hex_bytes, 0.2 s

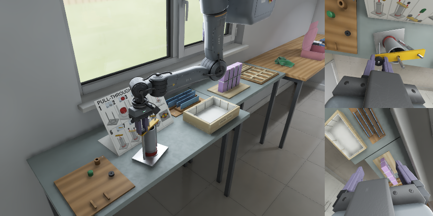R 290 394 1515, 0 100 0, -36 0 93, 94. L -102 615 859, 0 100 0, 75 0 66, 24. Base. Camera 799, -1 51 86, 100 2 0

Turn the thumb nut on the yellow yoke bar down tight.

8008008008008008000007FD80080180B809D42D68800800800
